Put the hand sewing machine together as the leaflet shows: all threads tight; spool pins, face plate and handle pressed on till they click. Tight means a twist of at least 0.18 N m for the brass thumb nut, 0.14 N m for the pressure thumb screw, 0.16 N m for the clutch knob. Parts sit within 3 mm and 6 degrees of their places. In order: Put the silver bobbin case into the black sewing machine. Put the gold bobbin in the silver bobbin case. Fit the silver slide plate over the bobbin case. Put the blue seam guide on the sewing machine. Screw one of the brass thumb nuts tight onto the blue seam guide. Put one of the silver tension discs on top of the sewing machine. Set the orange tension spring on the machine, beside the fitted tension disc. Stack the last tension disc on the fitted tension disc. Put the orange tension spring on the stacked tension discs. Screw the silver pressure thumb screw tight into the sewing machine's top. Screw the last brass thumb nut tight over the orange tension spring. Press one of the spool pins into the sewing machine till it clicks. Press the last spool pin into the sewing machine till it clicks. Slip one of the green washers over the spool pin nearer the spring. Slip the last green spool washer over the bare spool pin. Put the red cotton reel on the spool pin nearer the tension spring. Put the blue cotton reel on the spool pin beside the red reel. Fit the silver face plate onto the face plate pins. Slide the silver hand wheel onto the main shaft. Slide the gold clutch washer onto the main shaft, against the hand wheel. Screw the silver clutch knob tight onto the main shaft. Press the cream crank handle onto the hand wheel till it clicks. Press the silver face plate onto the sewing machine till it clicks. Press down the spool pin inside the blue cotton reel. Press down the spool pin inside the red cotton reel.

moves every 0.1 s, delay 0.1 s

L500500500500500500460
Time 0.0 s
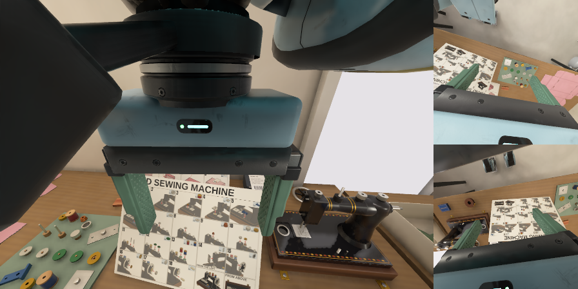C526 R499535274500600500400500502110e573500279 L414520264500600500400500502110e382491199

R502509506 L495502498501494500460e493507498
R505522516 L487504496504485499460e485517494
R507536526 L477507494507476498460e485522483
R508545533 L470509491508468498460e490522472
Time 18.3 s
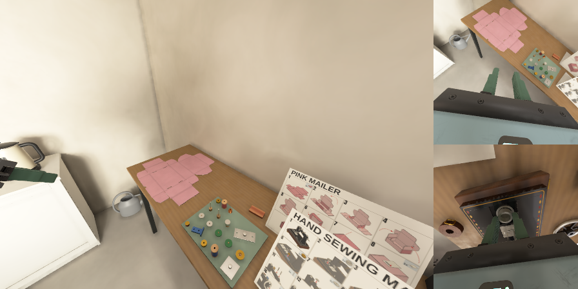C526 R653649237516597484571500570029e636556180 L403556318519573566596500473030e356540218

R500501500
hold
hold
R500500500500500500510
R500500500500500500504
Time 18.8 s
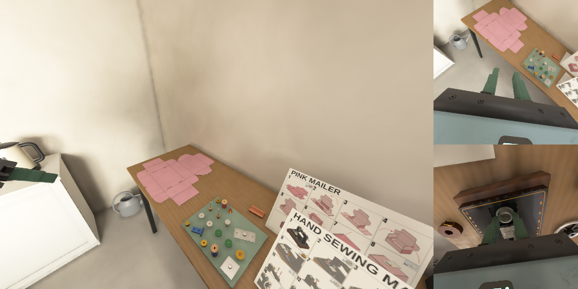C526 R653649237516597484571500570029e636556180 L403556318519573566596500473030e356540218

hold
hold
R501496502500499500500
R502487505500497501500
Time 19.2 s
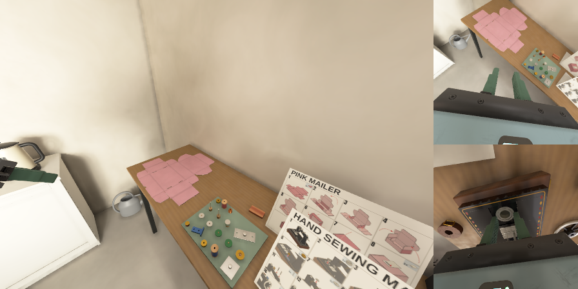C526 R653649237516597484571500570033e636556180 L403556318519573566596500473030e356540218

R504480510500494502500
R507476516500491502500e502498503
R509471523500488502500e504499507
R510465529500485503500e506498511
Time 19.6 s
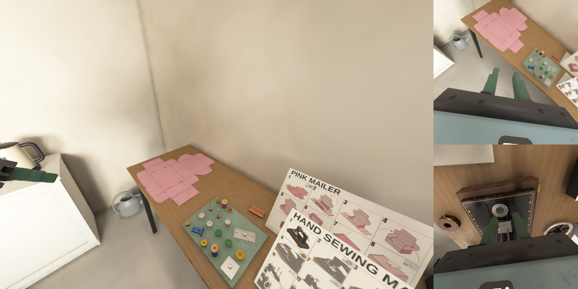C526 R655639243515598486563501578033e637554181 L403556318519573566596500473030e356540219

R507459532500482503500e507498514
R504453535500481503500e508498516
R498450535500481503500e509499518
R492450533501481502500e508499519
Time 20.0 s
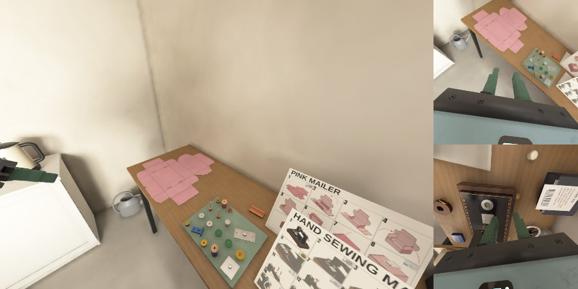C526 R658620257513599490540504592033e640553188 L403556318519573566596500473030e356540218

R484450531501481502500e508499520
R476452528500481502500e508500522
R468455526501482501500e508499524
R460461523501483501500e508499527
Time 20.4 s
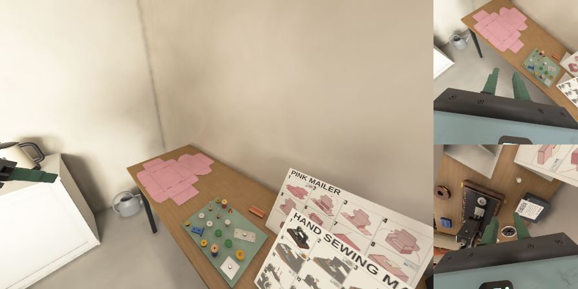C526 R649598269513599495511503599033e644553197 L403556318519573566596500473030e356540218

R454466521500484501500e508498531
R449473518500484501500e507498534
R445480517500484501500
R443486516501485501500
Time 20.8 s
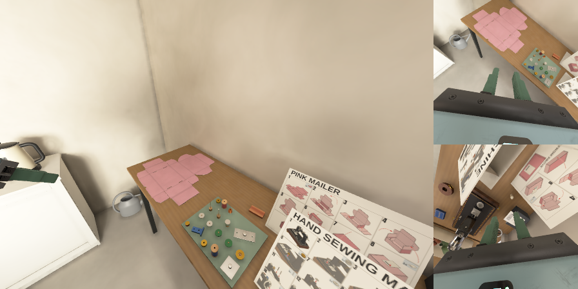C526 R631585278513599499489503599033e646553208 L403556318519573566596500473030e356540219

R440493515500486502500
R440498514500487502500
R440504515500487501500
R440509515500488501500
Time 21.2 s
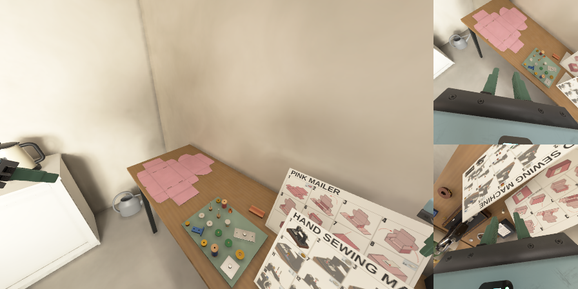C526 R603582286511599503465501593033e647549234 L403556318519573566596500473030e356540219

R441512516500488502500
R442516516501488502500e480497558
R444519517501489502500e474498557
R446522518501490501500e470503556
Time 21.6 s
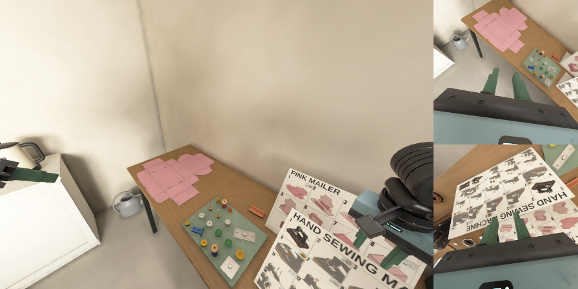C526 R577588293509599505448500585033e638548260 L403556318519573566596500473030e356540219

R447525519500490502500e467508552
R448528520500490502500e464512547
R451530522501491501500e462515541
R453533523501491501500e461517536
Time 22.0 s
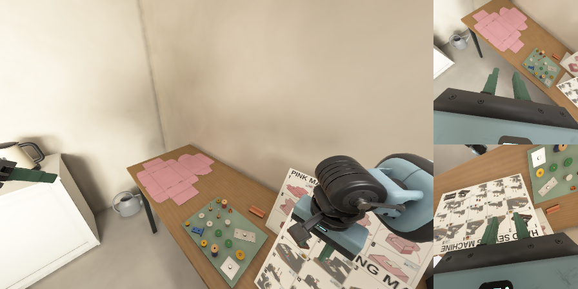C526 R553599301507600506435500576033e622553282 L403556318519573566596500473030e356540218

R455535523501491501500e462519531
R457537524501491501500e463520526
R463535524502491501500
R469534522502492501500
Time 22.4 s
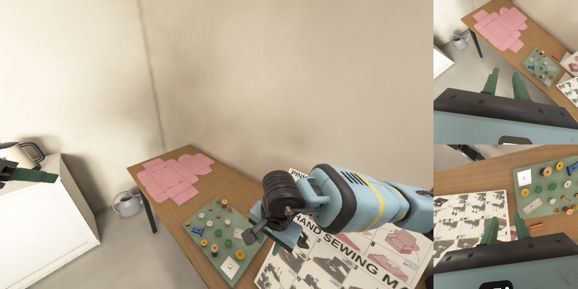C526 R533614311505600508425498566033e605561294 L403556318519573566596500473030e356540218

R476531518501494501500
R482527516501495501500
R487524513501496500500
R492520509501497500500
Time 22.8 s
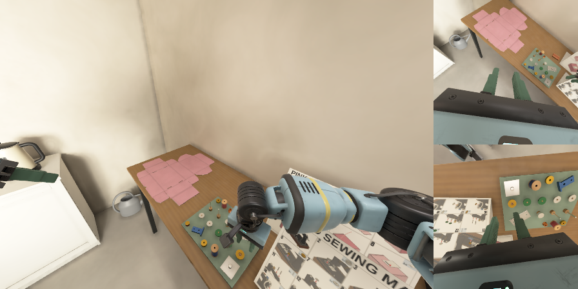C526 R523627319503600509419497559033e596568298 L403556318519573566596500473030e356540219

R496514506501498500500
R498507503
hold
hold
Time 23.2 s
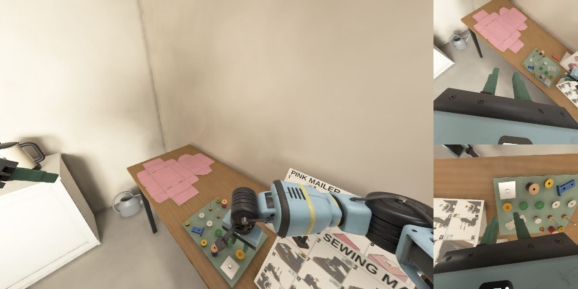C526 R521632321503599510418497557033e594570298 L403556318519573566596500473030e356540219

hold
B500502505
B501508519
B502515537
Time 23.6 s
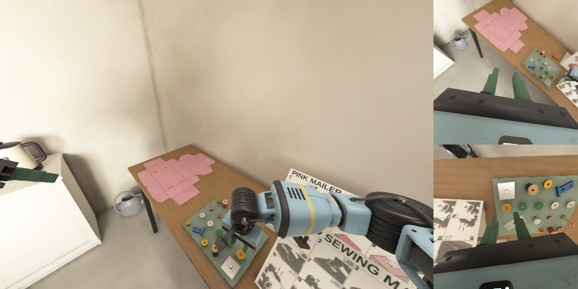C526 R521632321503599510418496557033e593570298 L403556318518573566596500473030e355540219

B503520549
B503520549
B503516538
B501508520
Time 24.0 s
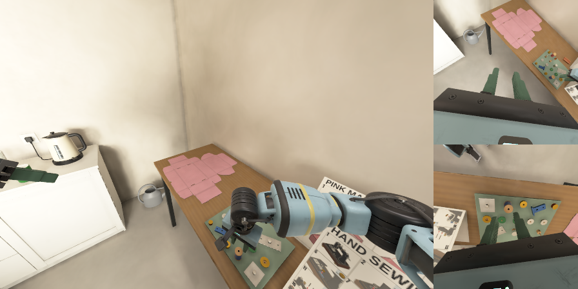C526 R521631321503599510418497557033e595570298 L403556318519573566596499473030e357540219

hold
hold
hold
R499500500
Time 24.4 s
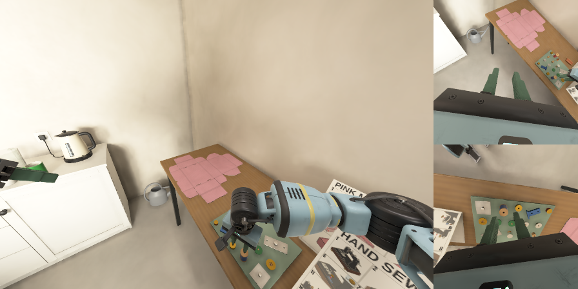C526 R521632321503599510418497557033e594570298 L403556318519573566596500473030e355540219

hold
hold
hold
hold
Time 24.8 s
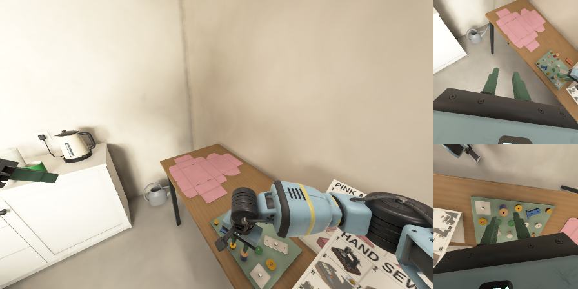C526 R521632321503599510418497557033e594570298 L403556318519573566596500473030e356540219

hold
R491498508500496500500
R483497516500492500500
R477498523500488499500
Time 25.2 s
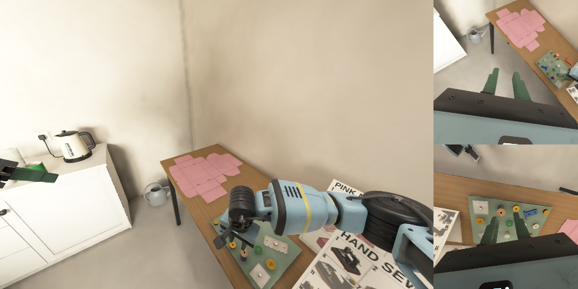C526 R517631324502599510415497552033e590569300 L403556318519573566596500473030e356540219

R474502529501484498500
R474509537501479498500
R476516542502473499500
R481524543503469499500
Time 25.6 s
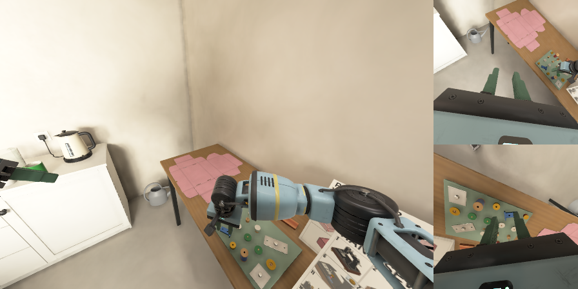C526 R506635340501599511403499523033e576569303 L403556318519573566596500473030e356540219

R487530542504467500500
R491535540505468501500
R493536536506470501500
R494530527506476500500
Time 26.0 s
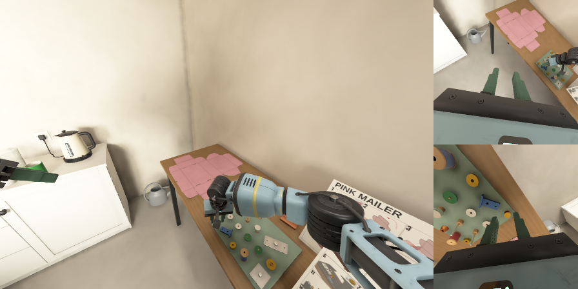C526 R501649357494598516403498475033e564576302 L403556318519573566596500473030e356540219

R496521519504483500500
R498511510502491500500
hold
R500501500501500500500
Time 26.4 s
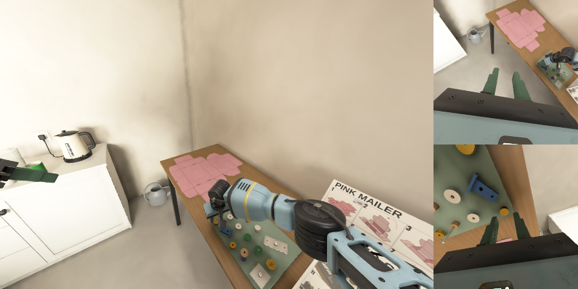C526 R500655362491598518408500460033e559579301 L403556318519573566596500473030e356540219

hold
R500501500
R500505501
R501510501
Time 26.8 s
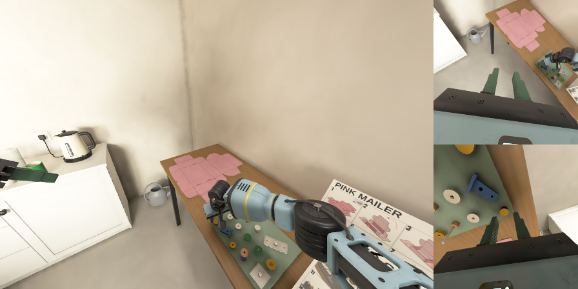C526 R500656362491598519408500460033e559579301 L403556318519573566596500473030e356540219

R501512501
R500510501
R500507501
R501504500
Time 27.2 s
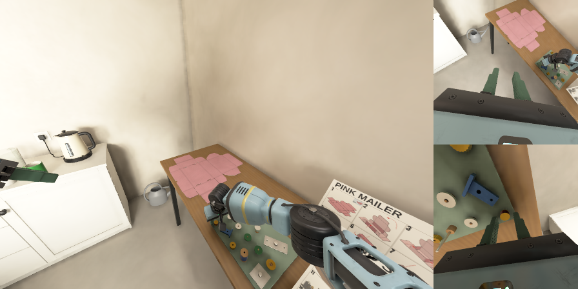C526 R500660362492598519408500460033e556581300 L403556318519573566596500473030e356540219

hold
R500500500
hold
R500500500500500500484
R500500500
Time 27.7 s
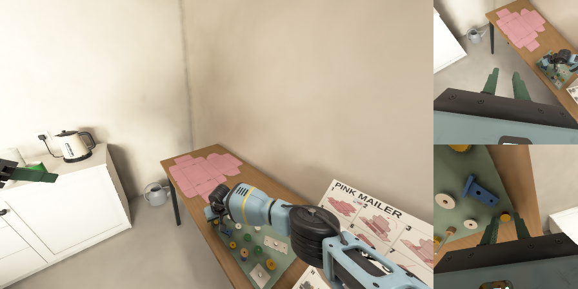C526 R500661362492598519408500460027e557582300 L403556318519573566596500473030e356540219

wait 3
R500500500500500500496
hold
hold
R500492499
R500484498
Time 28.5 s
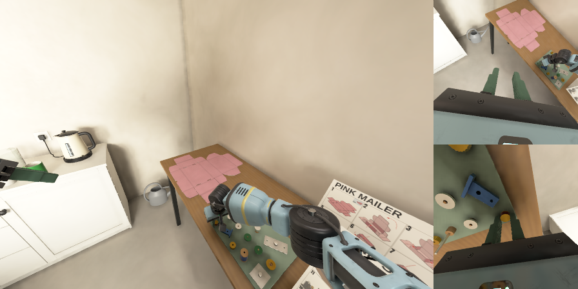C526 R500660362492598519408500460020e557581300 L403556318519573566596500473030e356540219

R500478494
R500475487
R504468480
R508464474499500499500
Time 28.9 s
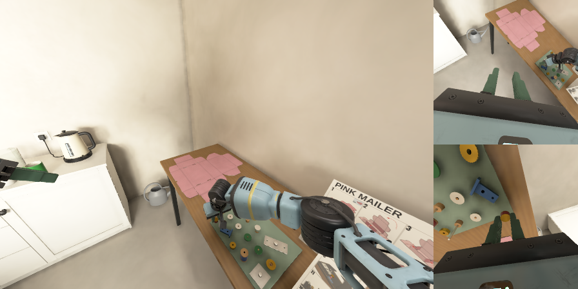C526 R501648357492598520408500460020e567574303 L403556318519573566596500473030e356540219

R514465470
R518471469
R519479474499500501500
R516486482
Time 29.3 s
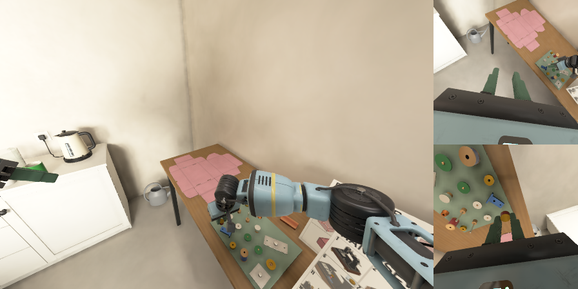C526 R508634345492598520408500460020e582567303 L403556318519573566596500473030e356540219

R509493491
R502498498
hold
hold
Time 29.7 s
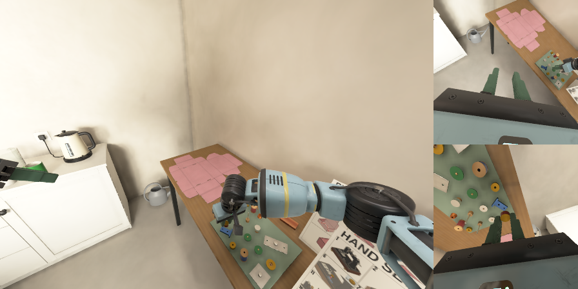C526 R510633342492598519408500460020e585566302 L403556318519573566596500473030e356540219

B500500499
B499500490
B498499475
B496498458
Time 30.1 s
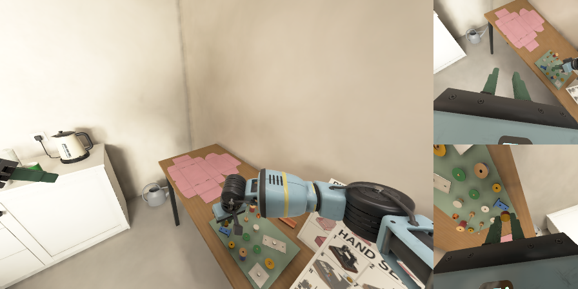C526 R510633342492598519408500460020e585566302 L403556318519573566596500473030e356540219

B495498445
B495499437
B495499436
B495498442
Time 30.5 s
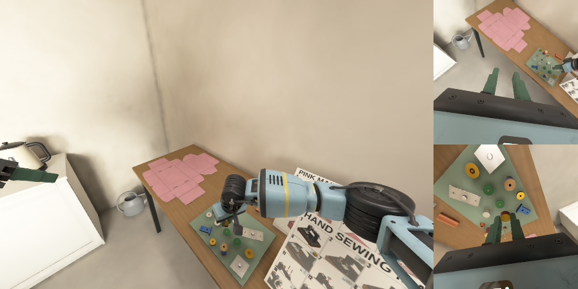C526 R510633342491598519408500460020e585566302 L403556318519573566596500473030e356540219

R500500500 B496498453
B497499468
B499500485
hold
